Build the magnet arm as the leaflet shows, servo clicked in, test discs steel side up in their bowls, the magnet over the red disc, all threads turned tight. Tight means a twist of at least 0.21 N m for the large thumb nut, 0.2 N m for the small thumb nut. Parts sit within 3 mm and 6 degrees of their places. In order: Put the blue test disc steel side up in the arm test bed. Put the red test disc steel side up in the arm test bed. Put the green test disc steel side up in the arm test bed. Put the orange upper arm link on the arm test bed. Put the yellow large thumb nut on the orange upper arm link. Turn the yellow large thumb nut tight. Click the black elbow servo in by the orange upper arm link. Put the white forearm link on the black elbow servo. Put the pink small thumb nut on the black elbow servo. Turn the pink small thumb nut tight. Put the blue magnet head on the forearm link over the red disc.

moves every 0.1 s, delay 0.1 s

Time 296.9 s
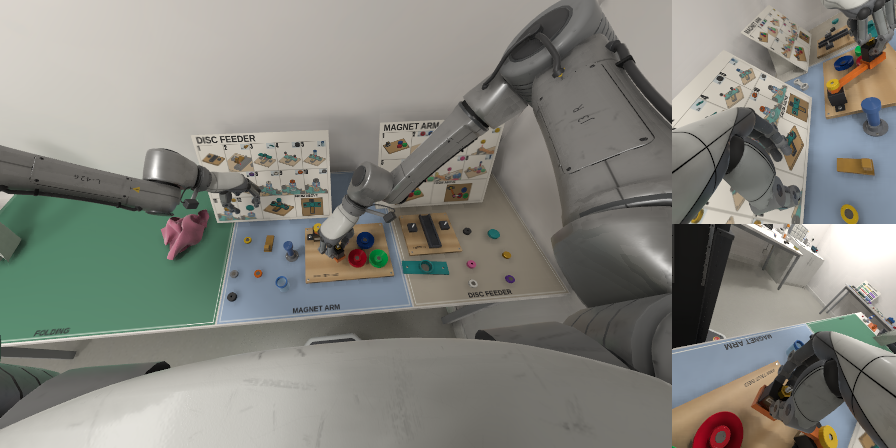C557 R498652325501600500418501443018t515531634i525565635m506565635r489547560e575538341 L427644358501600500418501442041t514478634i525421636m507420635r489457571e363534295 E495557

R502506499t499537484
R502506499t499537484
R501506499t499536484
R501506499t499537484
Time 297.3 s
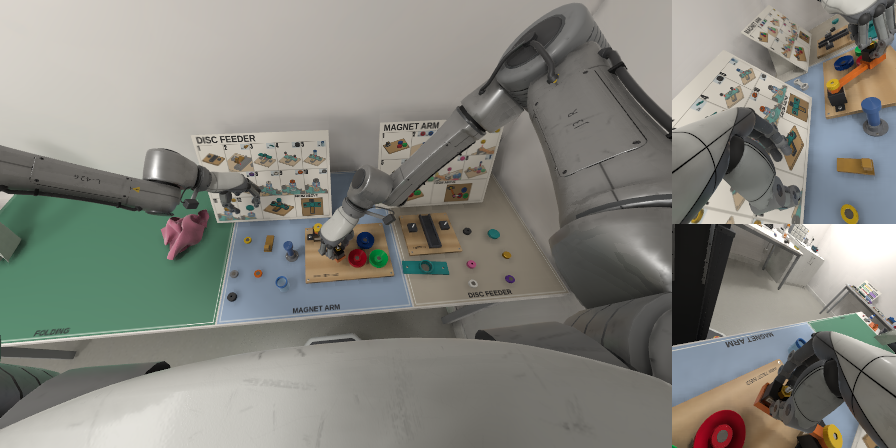C557 R498654325501600500418501443018t515531634i525565635m506565634r489547560e575540341 L427644358501600500418501442041t514478634i525421636m507420635r489457571e363534295 E495557

R502508499t499537484
R502509499t499537485
Rt505538484i498484494m499482492
Rt505538483
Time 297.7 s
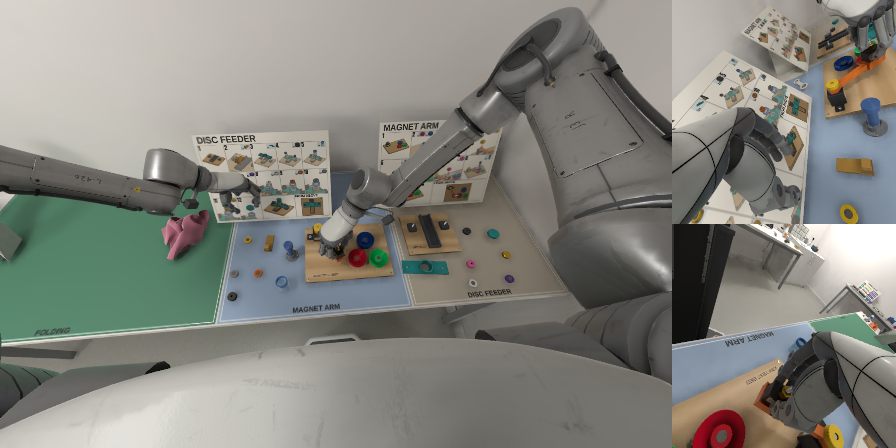C557 R498655325501600501418501443018t515531634i525565634m506565634r489547560e574541342 L427644358501600500418501442041t514478634i525421636m507420635r489457571e363534296 E495557

Rt505538483m500482492
Rt505538484
Rt505538484
R502505498t504538484
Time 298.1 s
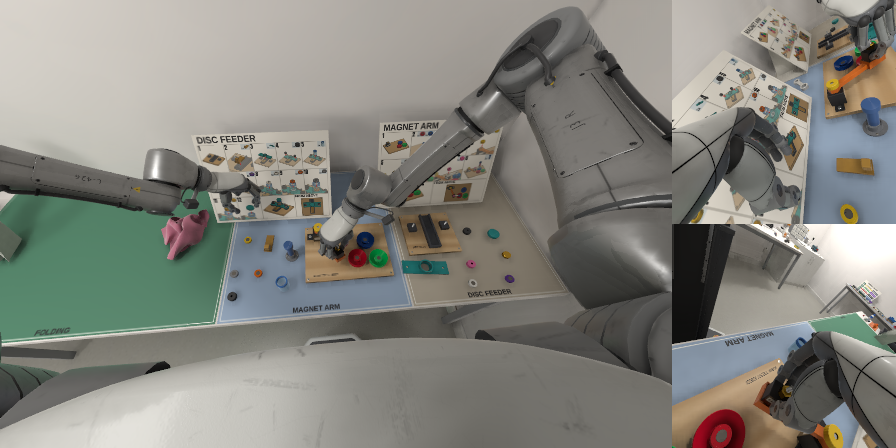C557 R498655325501600501418501443017t515531634i525565634m508565634r489547560e574541342 L427644358501600500418501442041t514478634i525421636m507420635r489457571e363534296 E495557

R502501498t504538484
R502499498t504538484
R502497498t504538484
Rt504538484
Rt504537484
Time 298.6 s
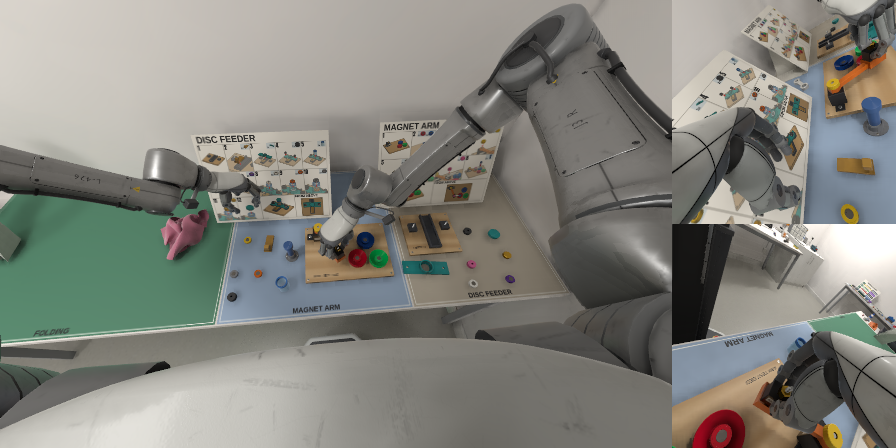C558 R498654325501600500418501443018t515532634i526565635m508565635r489547560e575540341 L427644358501600500418500442041t514478634i525421636m507420635r489457571e363534295 E495557

Rt504537484
Rt504537484
Rt503529489i498487495m498485493
Rt501510497i499496498m499495498
Rt500499500i500501500m501500500
Rm501501500
Ri500501500
Rt500500499m500501500
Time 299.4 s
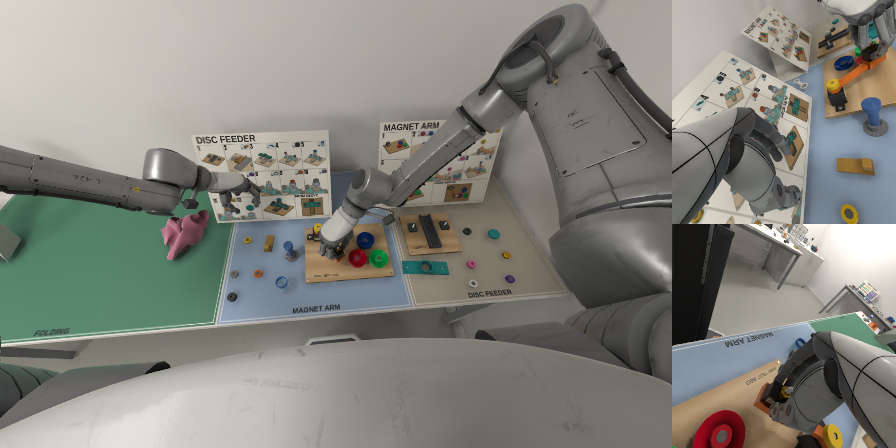C558 R498654324501600500418501443022t515529634i526567635m508567635r489547560e575540341 L427644358501600500418501442041t514478634i525421636m507420635r489457571e363534295 E495557

Rt500498500i500503500m500503500
Rt499495499i500507500m499508499r500499503
Rt499493500i500510500m499511499r500499506
Rt499495500m499508500
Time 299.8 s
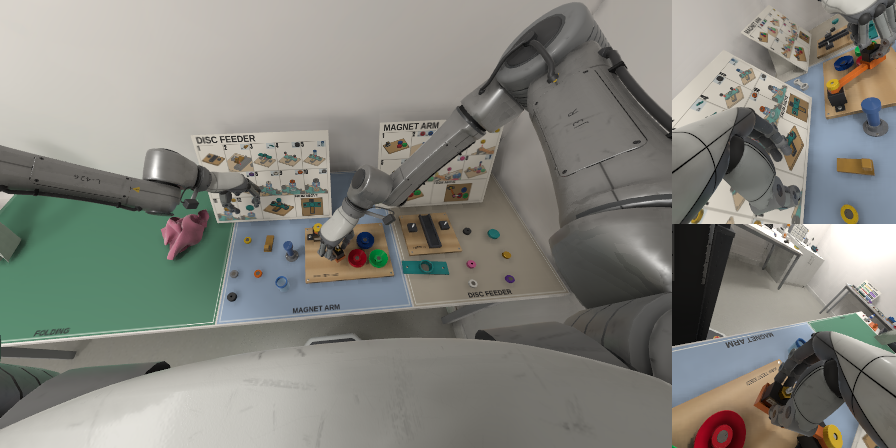C557 R498654324501600500418501443030t515526633i526572635m508573635r489546562e574540341 L427644358501600500418500442041t514478634i525421636m507420635r489457571e363534295 E495557

Rr500499506
Rt500500501r500498505
R501498499r500498504
R501494499
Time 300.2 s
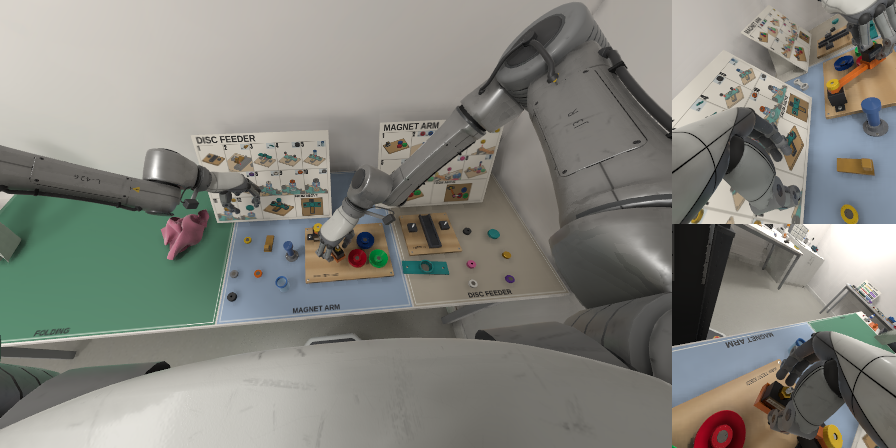C557 R498654325501600500418501443040t514522634i526578635m507579635r489544570e574540341 L427644358501600500418501442041t514478634i525421636m507420635r489457571e363534295 E495557

R501488499i500500501r500500501
R501481499500501500500
R501475499500503500500
R501466500500508501500
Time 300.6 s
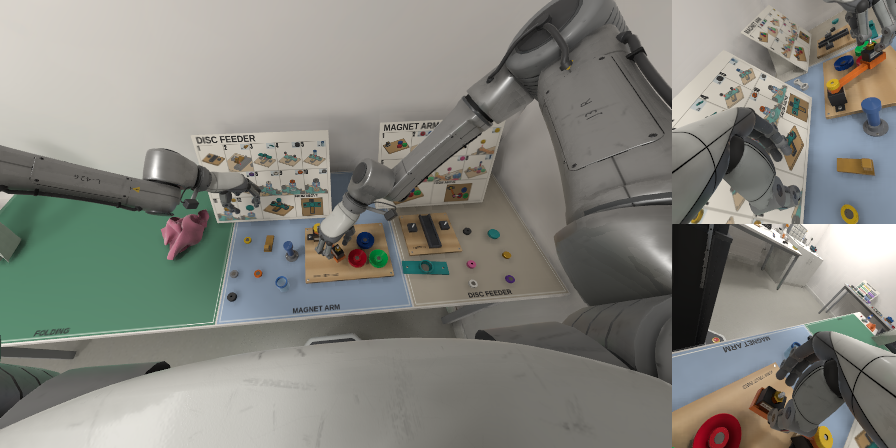C557 R498648325501600501417501444040t514523634i526578636m507579635r489543571e575535340 L427644358501600500418501442041t514478634i525421636m507420635r489457571e363534295 E495557

R501458499499513501500
R502451500499516500500
R502448504500518500500
R502451515500519500500
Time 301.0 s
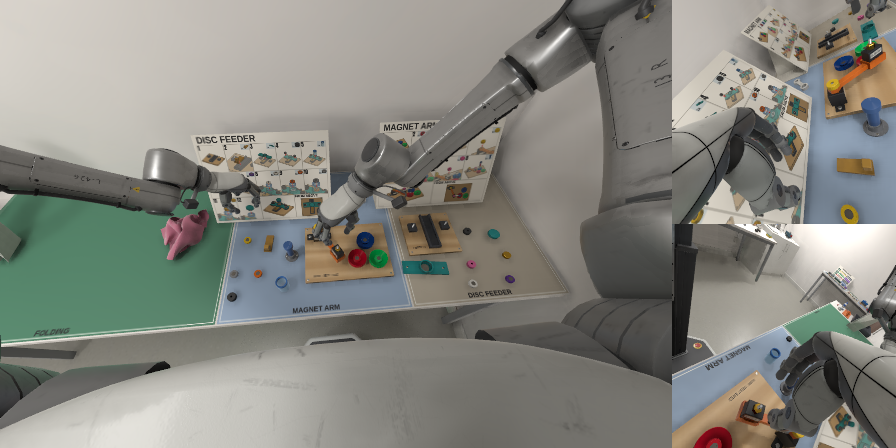C557 R498628325501600500407501462040t514523634i526578636m507579635r489544571e581520335 L427644358501600500418500442041t514478634i525421636m507420635r489457571e363534295 E495557

R503459528500519500500
R505473541500518500500
R507487550500518500500
R509495553500519500500
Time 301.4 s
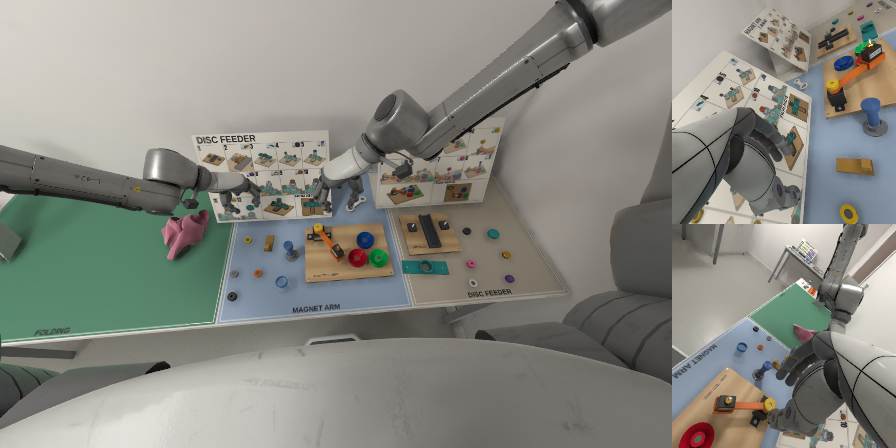C557 R500613340501600499401501490040t514523634i526578636m507579635r489544571e586506328 L427644358501600500418501442041t514478634i525421636m507420635r489457571e363534296 E495557

R511498553501519500500
R518500550501518500500
R526502545501518500500
R532510537501519500500
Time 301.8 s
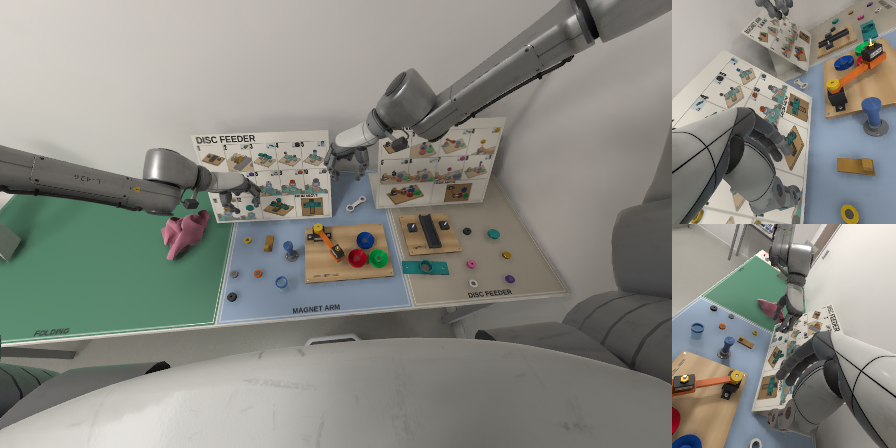C558 R506613363500600499402501518040t514523634i526578636m507579635r489544571e588506327 L427644358501600500418500442041t514478634i525421636m507420635r489457571e363534295 E495557

R533521530501519500500
R524536523501519500500
R513547518501519500500
R504553514501519499500
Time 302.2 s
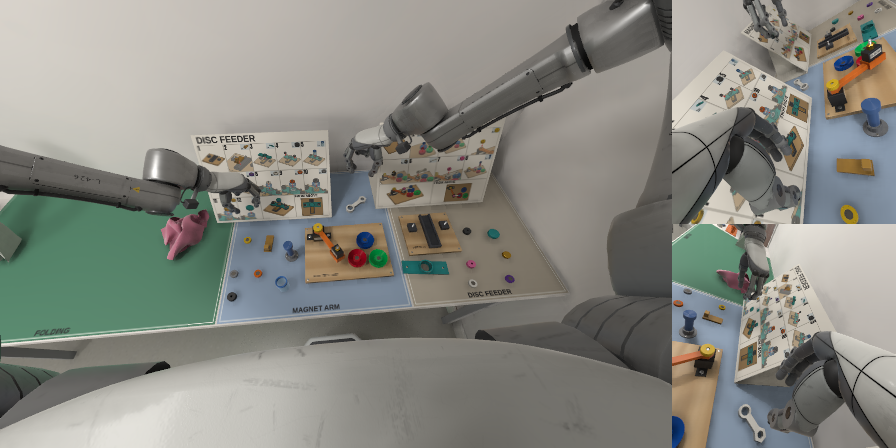C557 R517625376500600498411500546040t514523634i526578636m507579635r489544571e595515328 L427644358501600500418500442041t514478634i525421636m507420635r489457571e363534295 E495557

R500554511502518499500
R498554509502518500500
R499552509502518500500e497556508
R500546508501512500500
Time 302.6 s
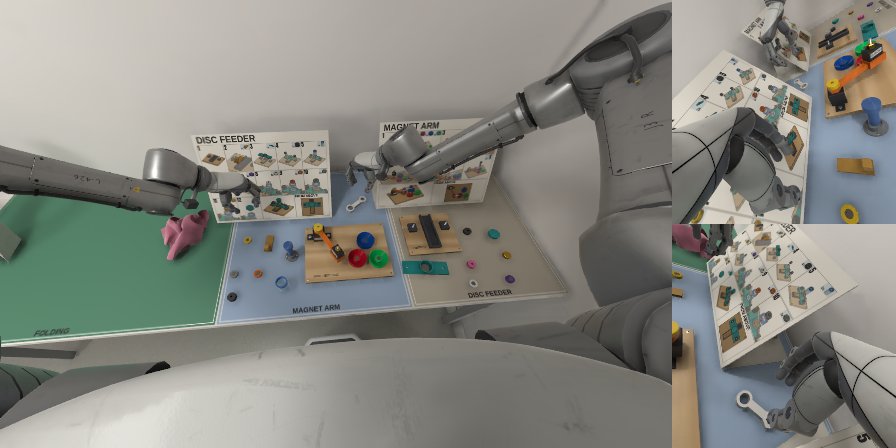C558 R518648382500600499428501569040t514523634i526578636m507579635r489544571e596538333 L427644358501600500418500442041t514478634i525421636m507420635r489457571e363534295 E495557

R499537506501506500500
R499528503
R499519500
R500510499
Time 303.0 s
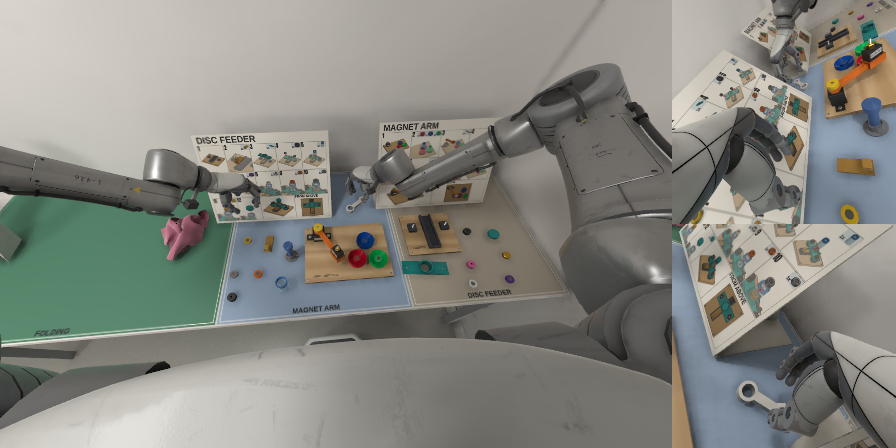C558 R517663385501600499434501575040t514523634i526578636m507579635r489544571e594554334 L427644358501600500418500442041t514478634i525421636m507420635r489457571e363535295 E495557

hold
hold
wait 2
R500500499
hold
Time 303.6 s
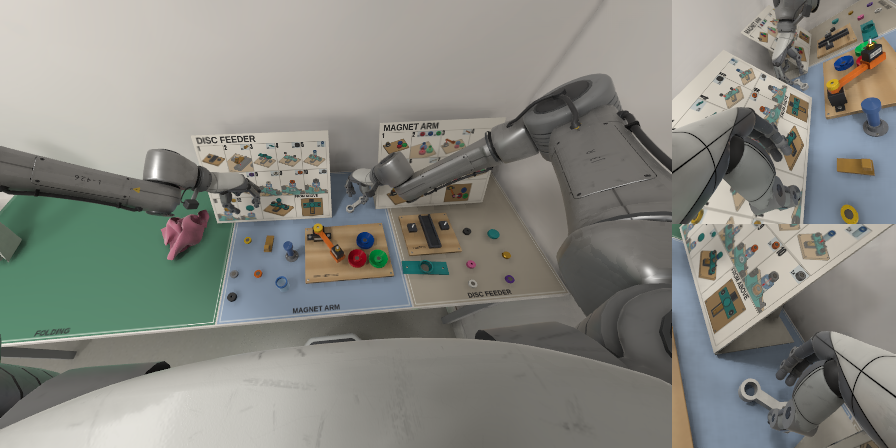C557 R517665385500600499434501575040t514523634i526578636m507579635r489544571e594557334 L427644358501600500418500442041t514478634i525421636m507420635r489457571e363534295 E495557

R499499498
hold
R500499499
hold
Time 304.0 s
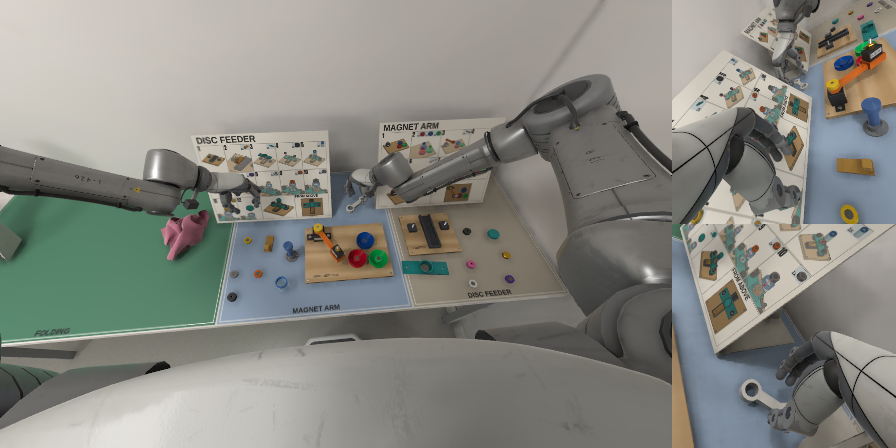C557 R517665384500600499434501575040t514523634i526578636m507579635r489544571e594558334 L427644358501600500418500442041t514478634i525421636m507420635r489457571e363534295 E495557

R501503499
R502510500500501501500
R502515500
R501514499
R501512499
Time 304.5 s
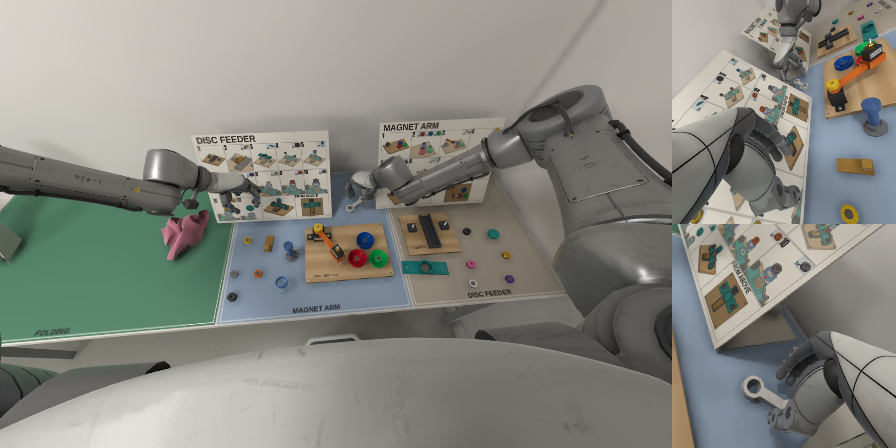C557 R517669385500600499434500575040t514523634i526578636m507579635r489544571e594562334 L427644358501600500418500442041t514478634i525421636m507420635r489457571e363534295 E495557

R501509499501500500500
R500505499
hold
hold
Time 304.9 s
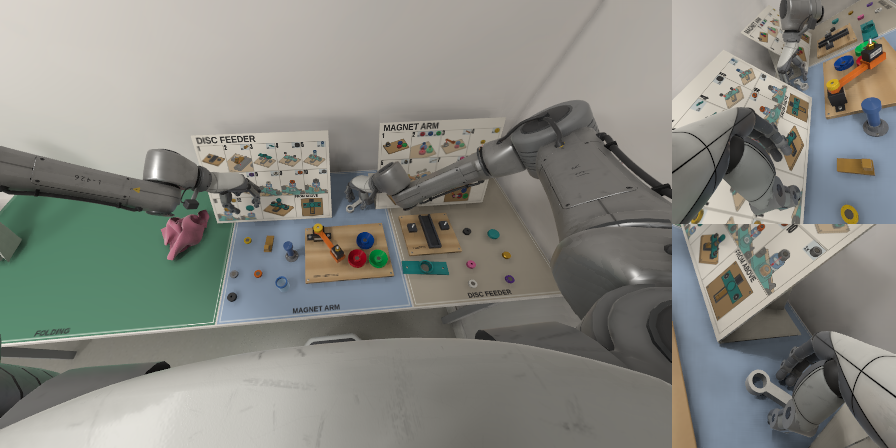C557 R517673385500600500434500575040t514522634i525578636m507579635r489544571e594567333 L427644358501600500418500442041t514478634i525421636m507420635r489457571e363534295 E495557

hold
Rt501505500i500495500m500497500
Rt501506500i500494500m500495500
Ri500493500
Rt501506499i500493499m500495500
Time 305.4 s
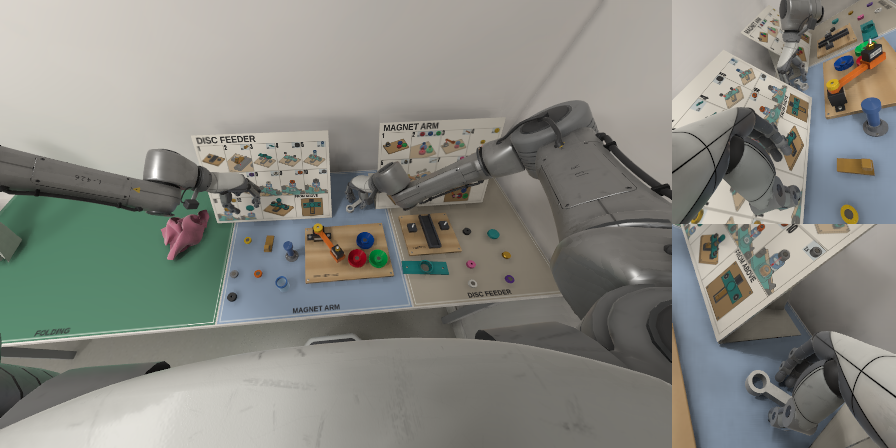C557 R517673385500600500434500575033t514525635i526573636m507575635r489544571e594567333 L427644358501600500418500442041t514478634i525421636m507420635r489457571e363535295 E495557

Rt501506499i500494499m500495500
Rt501506500i500494500m500495500
Rm500495500
Rt501504500i500496500m500495500
